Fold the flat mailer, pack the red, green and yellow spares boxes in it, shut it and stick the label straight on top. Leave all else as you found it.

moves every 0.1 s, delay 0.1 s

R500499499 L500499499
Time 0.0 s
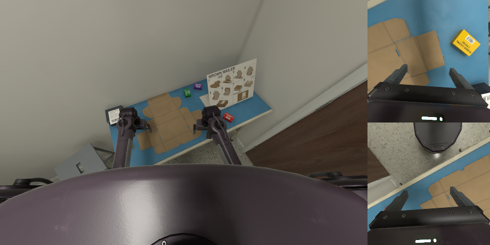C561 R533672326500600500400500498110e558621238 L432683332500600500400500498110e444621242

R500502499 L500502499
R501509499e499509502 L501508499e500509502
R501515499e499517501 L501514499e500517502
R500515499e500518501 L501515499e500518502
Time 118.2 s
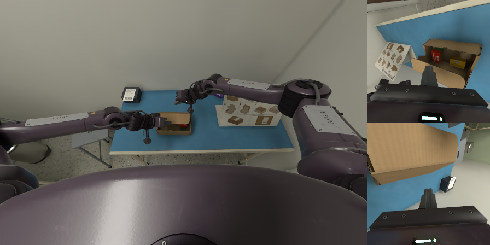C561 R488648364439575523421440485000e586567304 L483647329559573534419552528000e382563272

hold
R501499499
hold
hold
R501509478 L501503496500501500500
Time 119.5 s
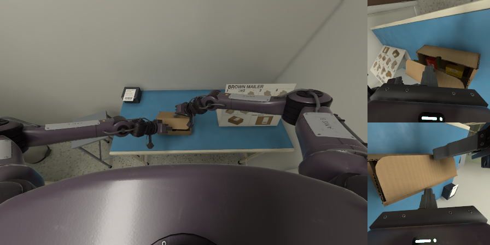C561 R488659348439576524421441485000e590573300 L483665328559573533419552528000e387572275

R501505495 L500516510
R501505495 L500514511
R501506495 L500512510
R501507494 L500510506500500501500
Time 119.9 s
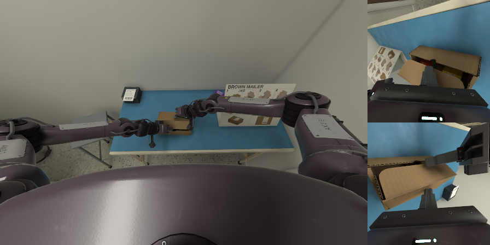C561 R488661347439575524421441485000e590574299 L483672333559573533420552528000e391575278

R501509494 L500508501
R501510494 L500506497
R501510494 L500504495
R501507496 L500502496
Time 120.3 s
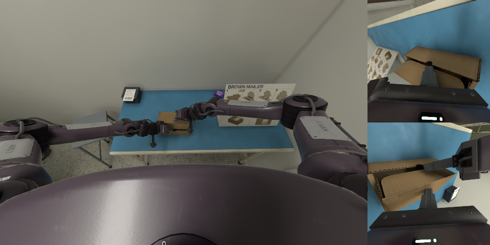C561 R488665345439575524421441485000e590576298 L483676333559574533419552528000e392577278

hold
hold
hold
R501507497 L488490488e489489493
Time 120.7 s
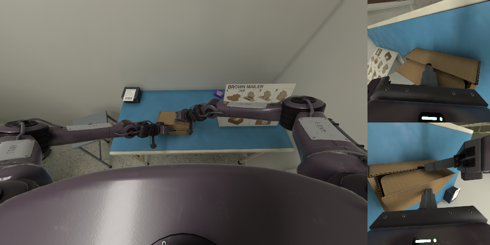C561 R488666344439575524421441485000e590576298 L483676332559574533419552528000e392577278

R502512495 L475480478
R501514494 L467476480
R501515495 L465475488
R501515496 L464474493
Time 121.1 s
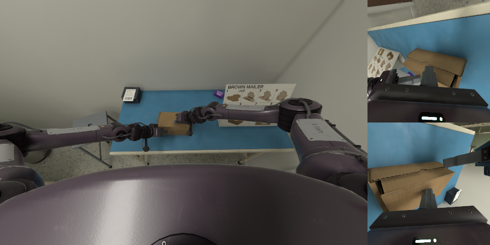C561 R488671343439575524421441485000e589580297 L472668326558574534419551528000e381568268

R501514497 L467475496
R501511498 L481485497
R502509499e494502502 L495495498
R502506499
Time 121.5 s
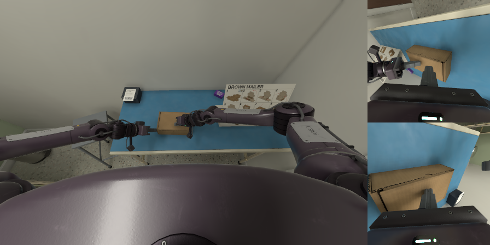C561 R488677342439576524421441485000e587582297 L461660324559574534419552529000e376562261

hold
hold
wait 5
L502499499
Le500507496
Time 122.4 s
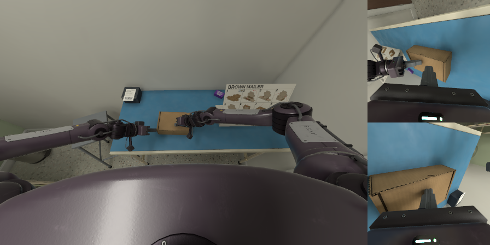C561 R488677342439576524421441485000e587582297 L461660324559574533419552528000e376562260

Le500511492
Le500512490
Le500512490
Le501513491
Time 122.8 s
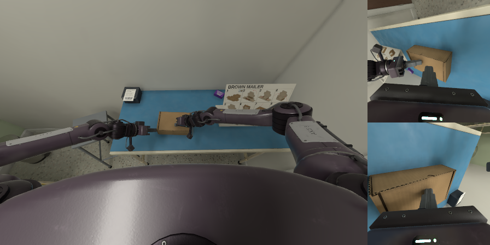C561 R488677342439576524421441485000e587582297 L461660324559574533419552528000e376566256

Le502513491
Le502513491
Le503515490
Le503515490
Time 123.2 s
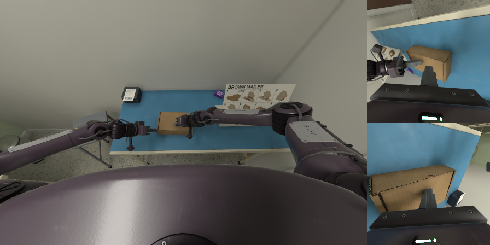C561 R488677342439576524421441485000e587582297 L461660324559574533419552529000e377572251

R501499499 Le504514490
Le505516490
Le506517489
Le507519488
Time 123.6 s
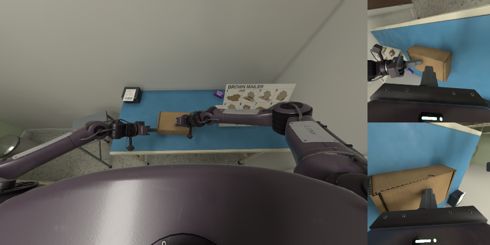C561 R488677342439576524421441485000e587582297 L461660324559574533419552528000e378578246

Le509520487
Le511522487
Le513523486
Le516525486
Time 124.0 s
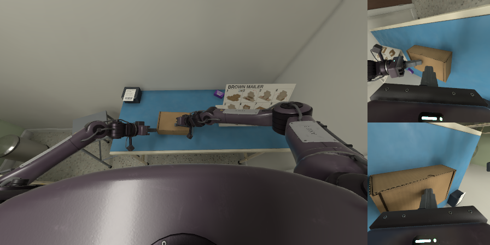C561 R488677342439576524421441485000e587582297 L461660324559574533419552528000e382587240

Le518526486
Le521527487
Le524527488
Le527527489
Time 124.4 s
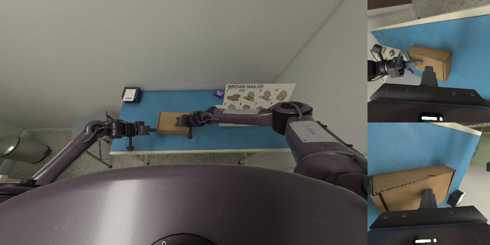C561 R488677342439576524421441485000e587582297 L461660325559574534419552528000e391598233

Le530526490
Le533525492
Le535524495
L501500499e528518498
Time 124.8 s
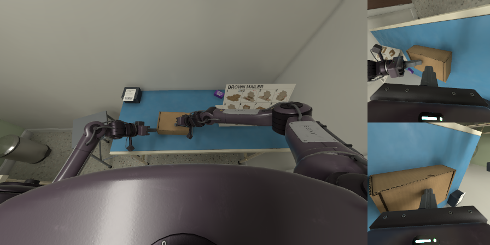C561 R488678342439576524421441485000e586582297 L461660325559573534419552529000e405609228

Le513509501
hold
hold
hold
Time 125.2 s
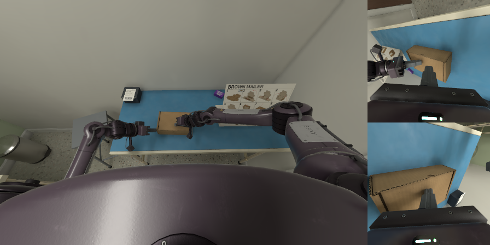C561 R488677342439576524421441485000e586582297 L461660324559574533419552528000e408611228

R505489499
R510477499
R513470499
R512471498
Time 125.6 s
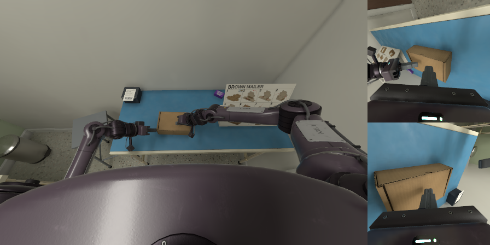C561 R492669342439576524421441485000e592578296 L461660324559574533419552528000e408611228

R507481499
Re501494502
hold
hold
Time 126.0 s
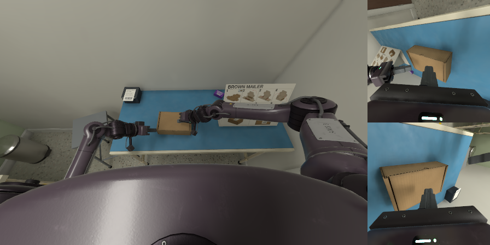C561 R493665342439576524421441485000e595575296 L461660325559574533419552528000e408611228

hold
R501499498
B503499499
B512498499
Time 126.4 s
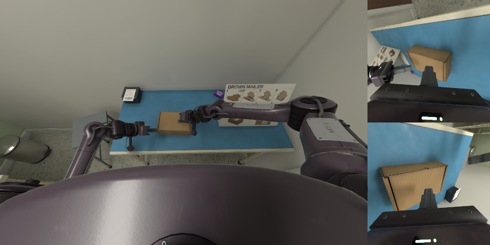C561 R493665342439576524421441485000e595575297 L461660325559574534419552529000e408611228

B520497499
B521497498
B514498499
hold
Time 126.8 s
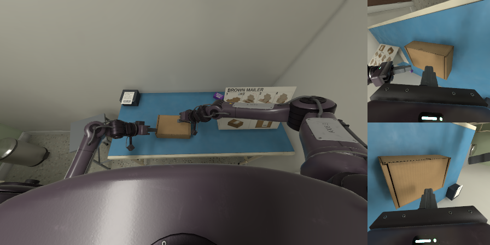C561 R493666341439576523421441486000e594574294 L461661324559574533419552528000e408611226

hold
hold
hold
hold
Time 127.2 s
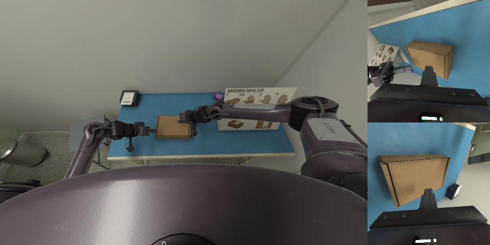C561 R493664342439576524421441485000e595575298 L461660325559574534419551529000e408611229

hold
hold
hold
hold
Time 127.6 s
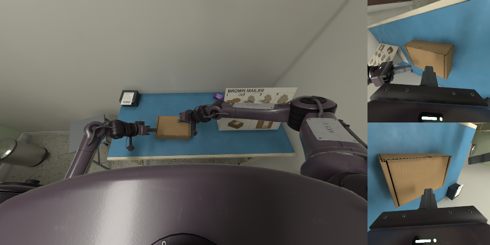C561 R493665342439576524421441486000e595575296 L461660324559574533419552528000e408611227

L499499498501500501500
L492501505504502506500
L485503511508504511500
L481503514510505513500
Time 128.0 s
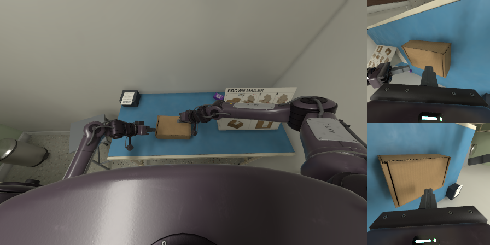C561 R493665342439576524421441485000e595575296 L457661327553576536416542534000e407610229

L480502513510506513506
L480502511510505513500
L481502511510505513509
L480501511510505513500
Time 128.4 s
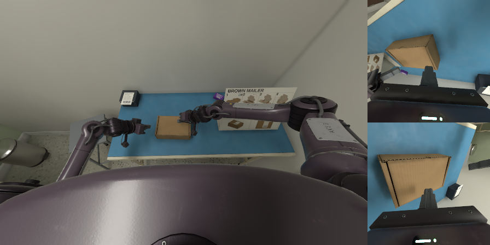C561 R493665342439576524421441485000e595575296 L448662333541580544413520546000e403608228

L480500512510505513512
L480501512510505513500
L480501512511505513505
L480500512511505513500
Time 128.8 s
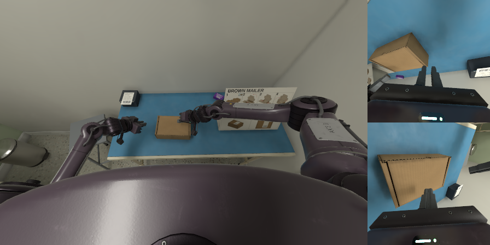C561 R493665342439576524421441485000e595575296 L439663339530579554416495554017e400605227

L480499511510504513505
L481499511510504513500
L481499512510505513504
L480499512511505513500
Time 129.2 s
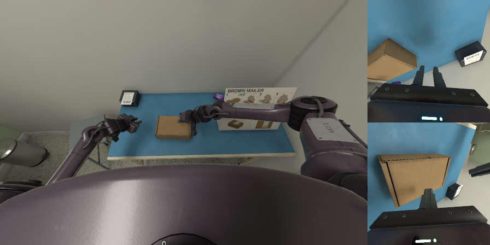C561 R493665342439576524421441485000e595575296 L430663345519575564424470557026e397602226

L480499512511505514505
L481500511510505514500
L481499511510505513504
L481498512510505513500
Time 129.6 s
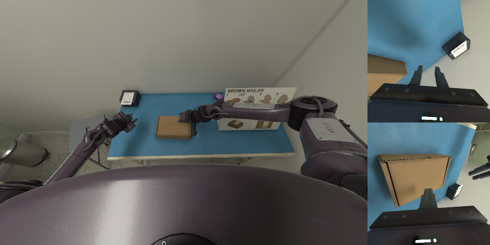C561 R493665342439576524421441485000e595575296 L421663350510567574437447557035e394600226

L481499512510505513500
L481499512511505513500
L482499512511505513500
L483499512510505513500
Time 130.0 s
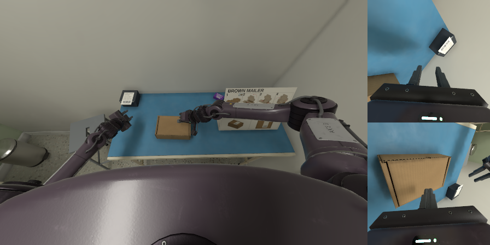C561 R493665342439576524421441485000e595575296 L413663356504556583454428551035e393599227

L483499512510505513500
L483500512510505513500
L484500513510505513500
L485500513510504513500
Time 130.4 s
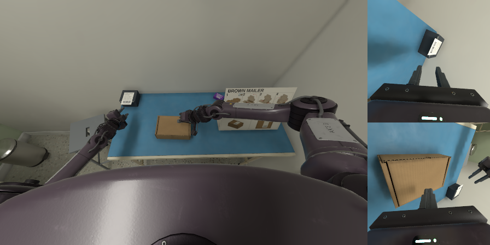C561 R493665342439576524421441485000e595575296 L405664362501543590473413542035e394601231

L485501514511504513500
L486503514511505513500
L488505515510505512500
L490508517507504510500
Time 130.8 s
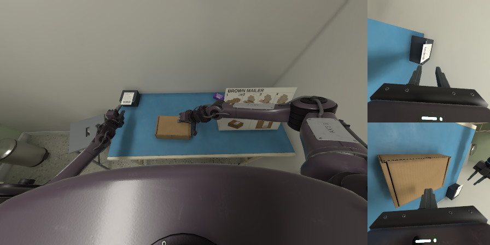C561 R493665342439576524421441485000e595575296 L398665369501528596494404528035e397604238

L493510517505502507500
L497506511503501503500
hold
hold
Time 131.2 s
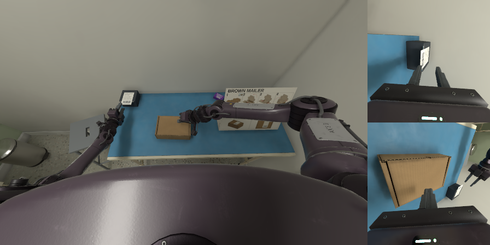C561 R493665342439576524421441485000e595574296 L396669374502524597500403524035e401606244

hold
hold
L500499499
hold
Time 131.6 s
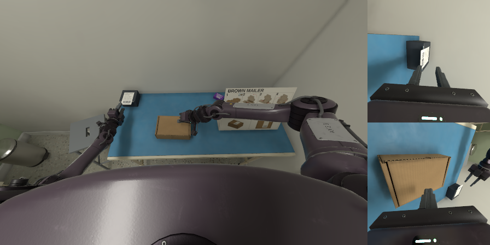C561 R493665342439576524421441485000e595575296 L396669374502524597500403524035e401606245

L500498499
hold
hold
hold
hold
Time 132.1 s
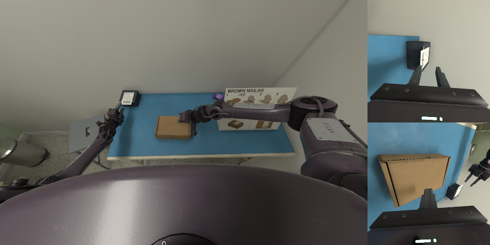C561 R493665342439576524421441485000e595575296 L396668374502524597500403524035e401606245

L501511510
L502521520
L503520523
L502514522
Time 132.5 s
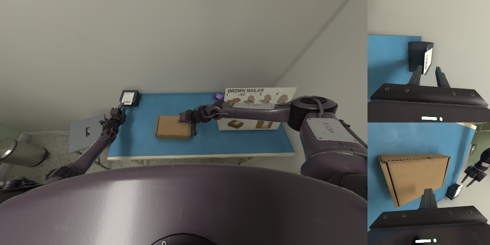C561 R493665342439576524421441485000e595575296 L396675381502524597500403524035e409608256

L502508519
L501504516
L501501509
hold
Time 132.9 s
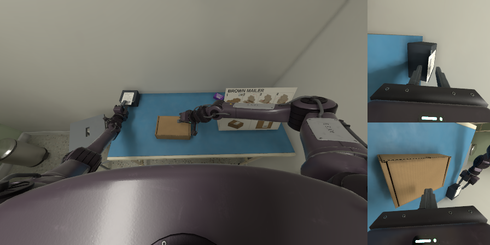C561 R493665341439576524421441485000e595574296 L397678388502524597500403524035e416606269

hold
L500498498500500501494
hold
hold
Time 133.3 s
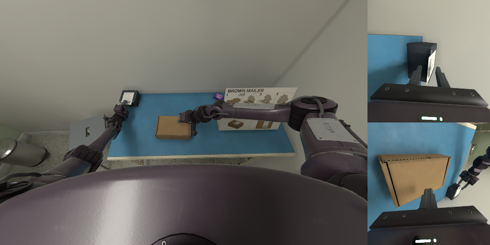C561 R493665342439576524421441485000e595575296 L396679389502524597501403524035e416606269

hold
hold
L501498498500499500494
hold
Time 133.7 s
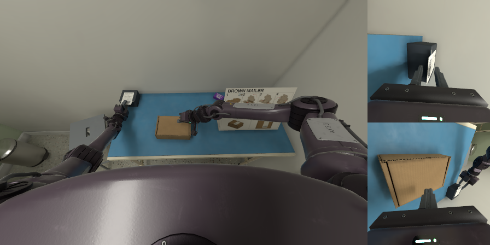C561 R493665342439576524421441485000e595575296 L396679389501524597501403524023e416606269

L501498498500500500494
hold
L501497498500500500494
hold
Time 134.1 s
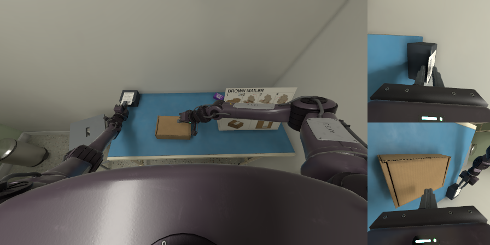C561 R493665342439576524421441485000e595575296 L396679388501524597501403524011e416606269

L501498498500500500496
hold
L502498498500500500497
hold
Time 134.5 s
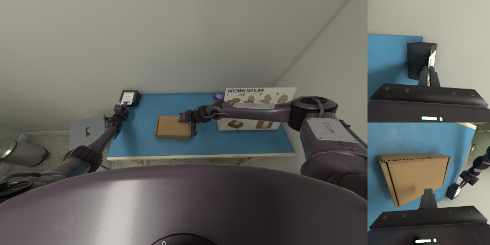C561 R493665342439576524421441485000e595575296 L396677389501523597501403523000e415606269

L501504498
hold
hold
L501494495
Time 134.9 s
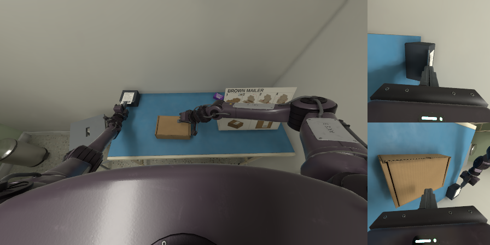C561 R493665342439576524421441485000e595575297 L396677389501522597501403522000e416606269

L500483491
L500472485497500500500
L501466481495500500500
L501464480493501500500
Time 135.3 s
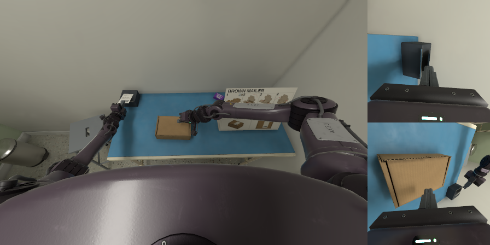C561 R493665341439576524421441485000e595574296 L396668383500528596500404528000e403605252

L502466483493501500500
L503478491
L503492497
hold
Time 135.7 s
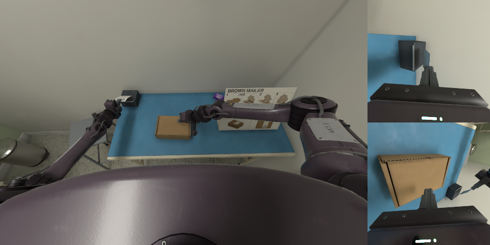C561 R493665342439576524421441485000e595575296 L397659379501534594501406534000e394600245

hold
hold
hold
hold
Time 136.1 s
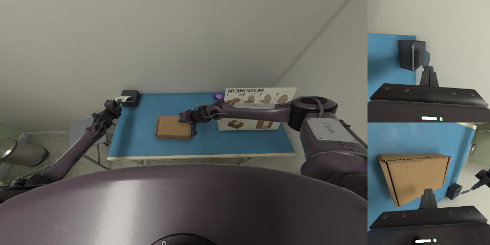C561 R493665342439576524421441485000e595575296 L396658379501534594501406534000e394600245

L501498499
hold
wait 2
R506500505495500498500 L521493492494500500500
R512501512490501495500 L540487486489500500500
